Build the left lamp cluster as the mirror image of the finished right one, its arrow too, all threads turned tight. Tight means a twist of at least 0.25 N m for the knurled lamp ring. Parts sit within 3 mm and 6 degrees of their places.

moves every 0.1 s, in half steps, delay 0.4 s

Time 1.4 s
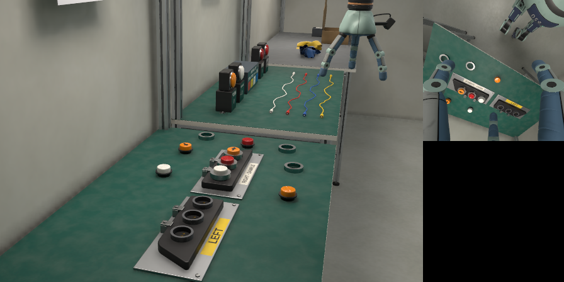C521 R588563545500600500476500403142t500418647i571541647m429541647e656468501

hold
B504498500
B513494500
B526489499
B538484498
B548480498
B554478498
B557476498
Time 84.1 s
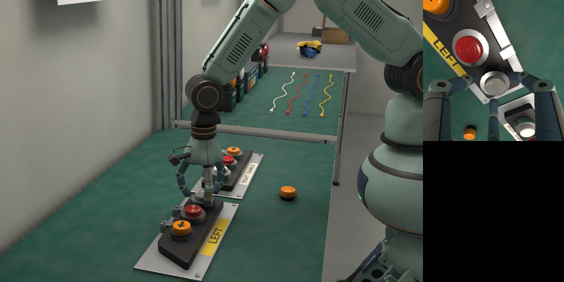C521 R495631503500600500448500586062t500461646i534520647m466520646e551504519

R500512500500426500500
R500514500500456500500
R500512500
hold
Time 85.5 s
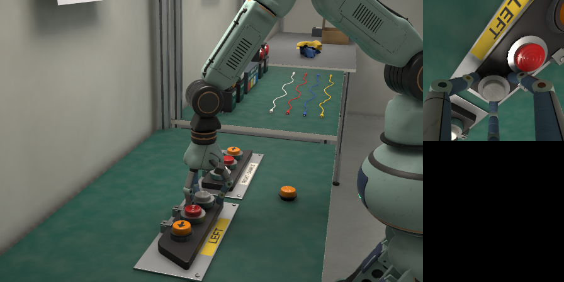C521 R495634503500600500400500509057t500464646i531518647m467519647e549506518

Rt500514495i478487491m523487492
Rt500524489i467481482m535480483
Rt500526488i466480480m536480481
R500498500500504500500t500526488i466481481
R500498500500524500500
R500498500500546500500
R500498500500564500500i465483481
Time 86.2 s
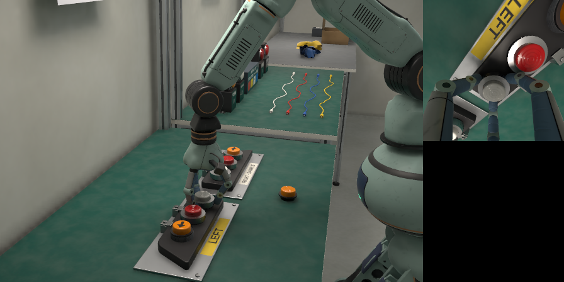C521 R495634503500600501400500509051t500468646i528516646m468517646e549506518

R500498500500576500500
R500498500500580500500
R501498502500578500500
R501498502500570500500
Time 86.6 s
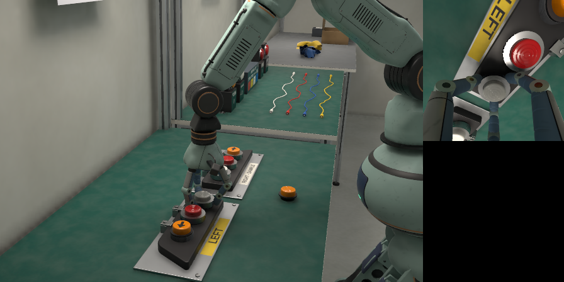C521 R495635503500600501405500532051t500469646i529515646m470519646e549506518

R503498500500560500500i464484481m533478482
R503498500500544500500
R504498502500530500500
R504498502500524500500
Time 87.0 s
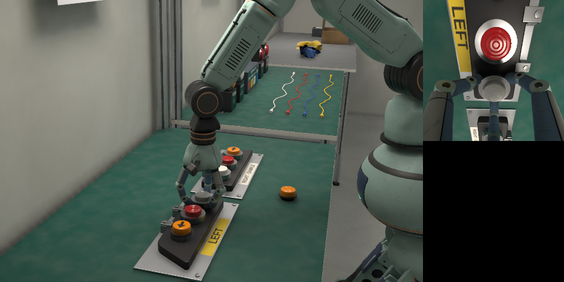C521 R495635503500600500438500579051t500469646i529515646m470519646e549506518

R504498502500524500500
R504498502500524500500
R506498501500524500500
R506498501499522498500
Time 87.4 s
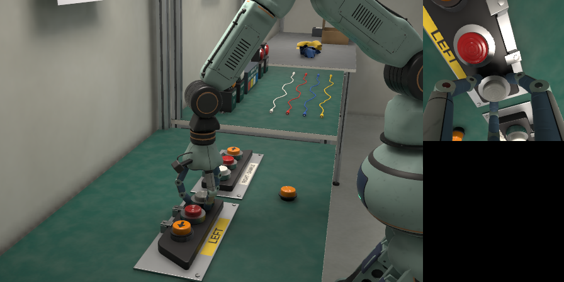C521 R495635503500600500467500594051t500469646i529516646m469519646e549506518

R506498501499524498500
R506498501500524500500i463485480m533477481
R506498501502524499500
R506498501502524499500
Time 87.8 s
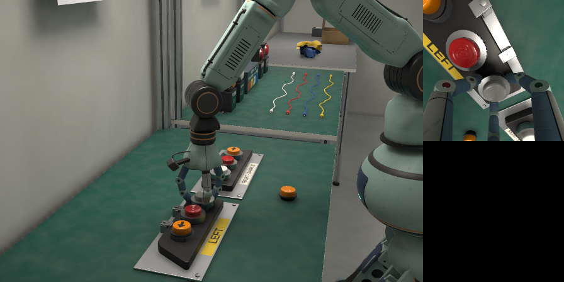C521 R495635503500600500482500598051t500469646i529516646m470519646e549506518

R506498501500522500500
R506498501500518500500i462487481m532476482
R506498501499512498500
R506498501499510498500
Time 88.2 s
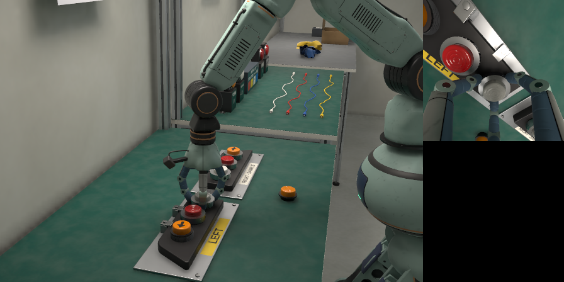C521 R494635503500600501502499600050t500469646i530515646m470519646e549506518

R506498501500510500500i461489480m530475482
R500500500500498500500
Ri460490480m529474482
hold
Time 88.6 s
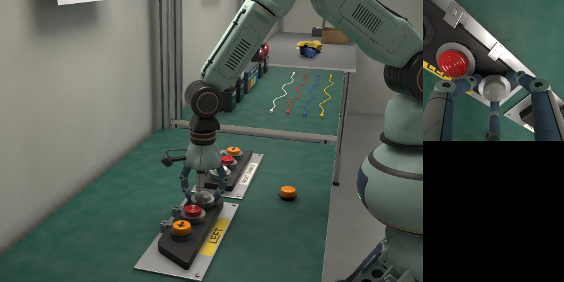C521 R495635503500600500511500599050t500469646i531514646m472520646e549506518

hold
hold
R503498500t500518493i470491487m523483489
Rt500505498i491498498m507494498
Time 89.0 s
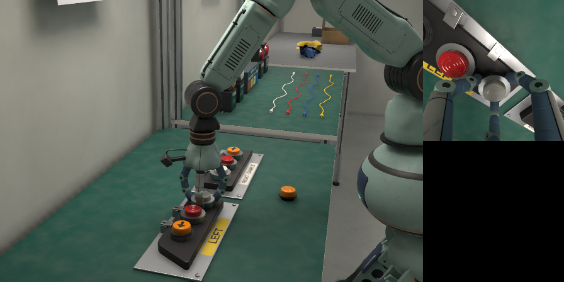C521 R494635503500600500509500600051t500469646i530515646m470519646e549506518

Rt500499500i501501500m499500500
R503496500t500497500i502502500m497501500
Rt500495500i504504500m495502500
R500492500t500488500i508507500m489504500
R500482500i508507499m493502500
R498470501i505504500
R499448511500498500500t500494501i501501500
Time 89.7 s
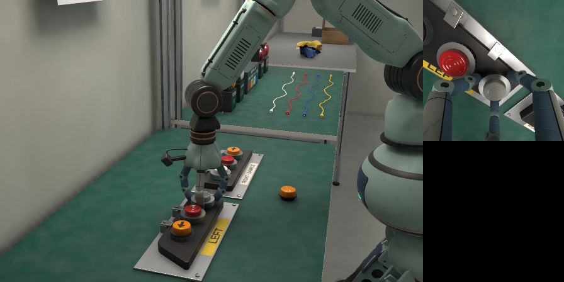C521 R495634503500600500510500599058t500465646i534517647m468521646e549506519

R501434533500496500500t500498501
R499446572500490500500t500500501
R498468609500482500500t500501500i499500500
R499486627500472500500
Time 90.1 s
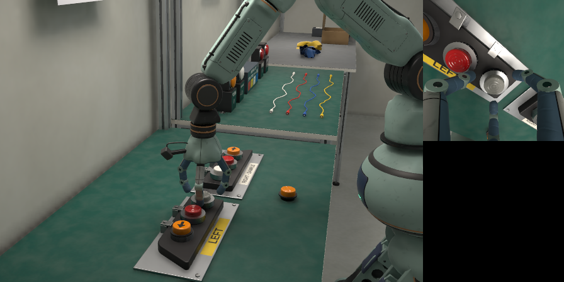C521 R495627504500600500510500600075t500455646i540523647m461523646e553502520

R499494629500466500500
R499500629502462499500
R499500629502460499500
R500500631502458499500
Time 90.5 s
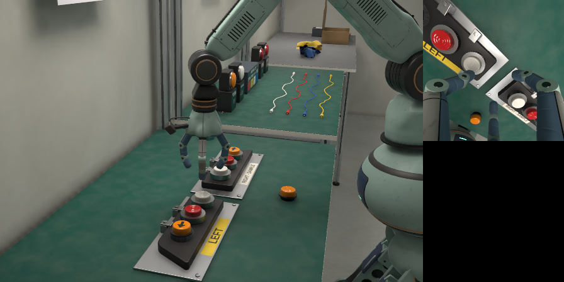C521 R494619525499600499497501600074t500455647i539523647m461523646e557496530

R500500631500458500500
R500500628500460500500
R499500629501458502500
R497500631503458500500
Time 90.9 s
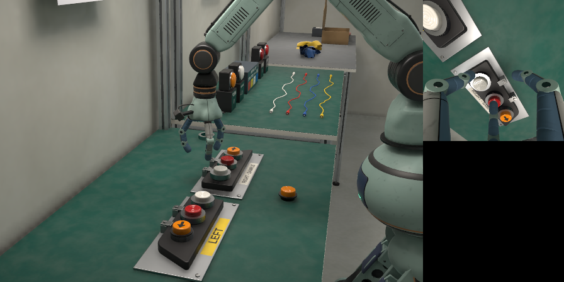C521 R494619557500600499464501593074t500455647i539523647m461523646e557497544

R497500631503458500500
R499502627500460500500
R500502631500458500500
R499500632503458500500
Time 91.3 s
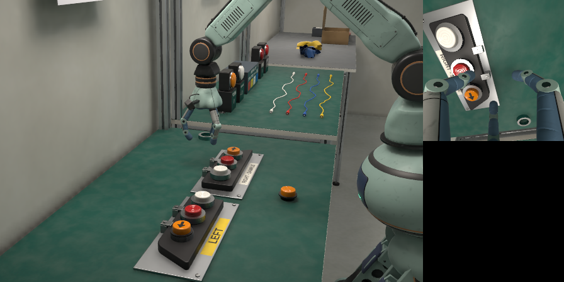C521 R494619585500600500437500578074t500455647i539523647m461523646e557501557

R499500629503460500500
R499506629501460502500
R499514627500460500500
R498526607501466502500
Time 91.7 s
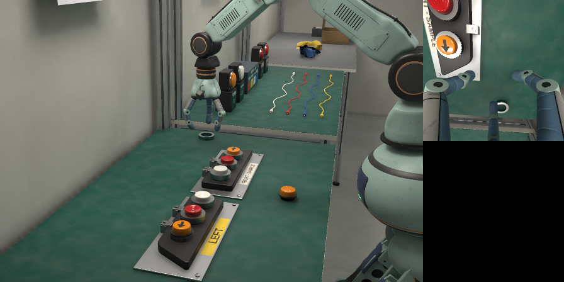C521 R494619610500600499419501558074t500455647i539523647m461523646e556510571

R500540582501472502500
R499542547503482500500
R499538521503490500500
R498520507
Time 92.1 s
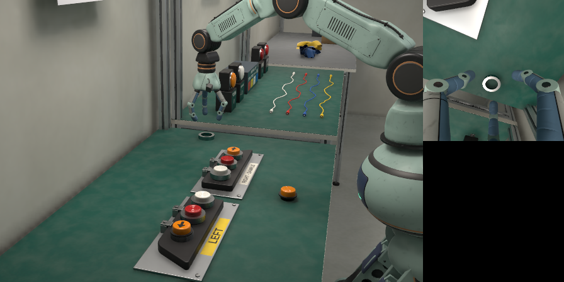C521 R494622636500600499406501533074t500455646i539523647m461523646e555526585

R498508501500498500500
hold
hold
hold
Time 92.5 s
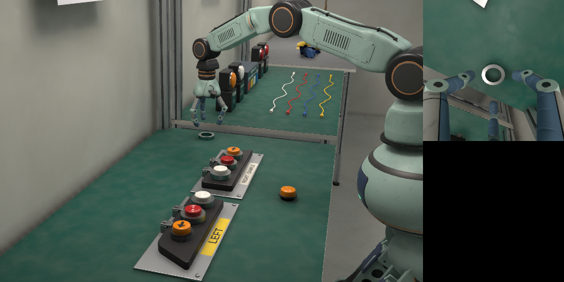C521 R494629643500600500403500524074t500455646i539523647m461523646e555536589

hold
R501512502
R503526503501500502500t500508499i490494498m509494499
R501540504t500503500i498499500m502499500
R503546503t500511498i487492497m513492497
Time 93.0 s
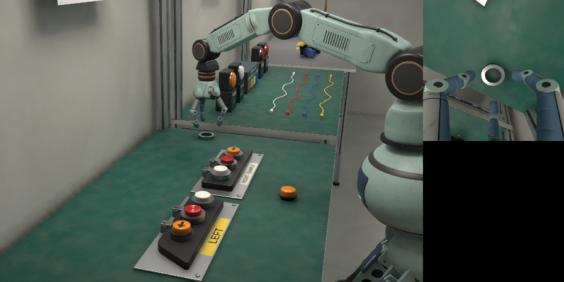C521 R494629643500600500403500524074t500455646i539523647m461523646e554536589

R501542502t500498501i503502501m498501501
R500532500
R500518500t500495501
hold
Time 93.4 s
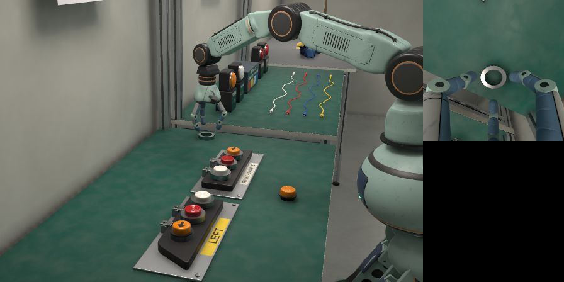C521 R494636643500600500403500524064t500459646i534520646m465520646e554541590

hold
hold
hold
Rt500512500i490494500m511494500
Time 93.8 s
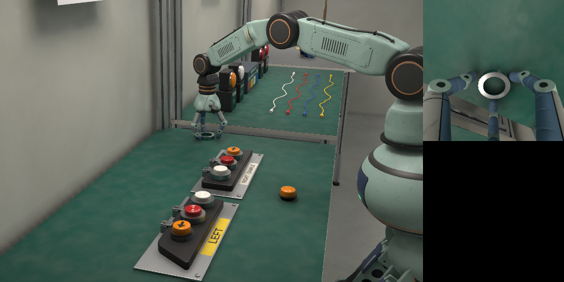C521 R494641644500600500403500524068t500458647i537521647m464521647e554544591

hold
Rt500508500i493496500m507496500
Rt500504499i493496498m506497498
Rt500511496i485491494m514492494
Rt500517493i477486490m522488490
R500492500m521488491
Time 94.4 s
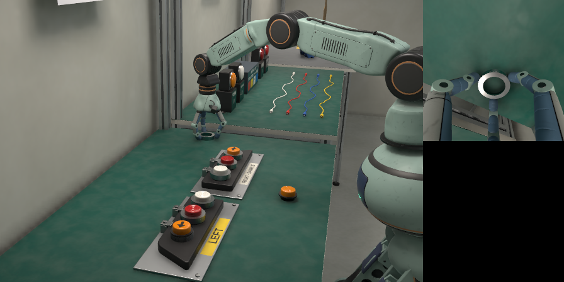C521 R494641644500600500403500524054t500465647i531519647m470517648e554543591

R500476500m520489491
R500454497500498500500
R499430493500492500500
R499418470500482500500
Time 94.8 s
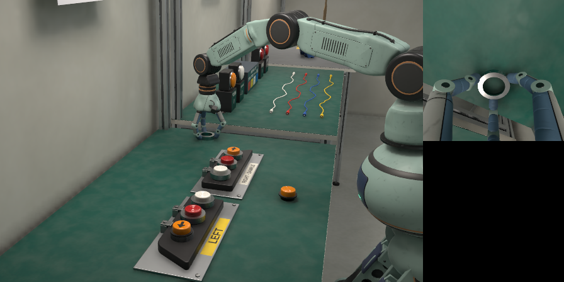C521 R494641643500600500403500524051t500467646i530518647m472516646e554543590

R495420437500470500500
R493436405499458498500
R492462385499444498500
R494486374499432498500
